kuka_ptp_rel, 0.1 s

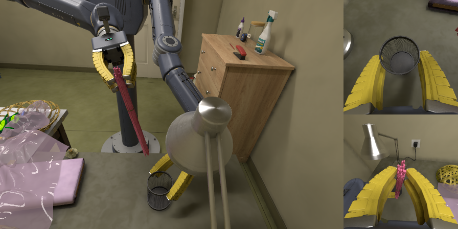R joints 92 -1 -105 82 39 -64 -56, 757 220 389, 84 39 -38, 32 -92 -23, 16. L joints 67 5 102 30 -11 -87 -83, 814 339 69, 46 -57 -68, -78 -62 0, 77. Camera 1135 347 588, -81 0 -59, -5 100 7

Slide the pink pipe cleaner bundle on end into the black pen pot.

R: PTP_REL {A1 0.03, A2 -1.01, A3 -1.25, A4 -2.27, A5 -3.11, A6 4.31, A7 -2.58}
R: GRIP(0.7)
L: PTP_REL {A1 0.01, A2 -0.02, A3 0.01, A4 0.06, A5 0.01, A6 -0.04, A7 -0.02}
L: GRIP(74.0)
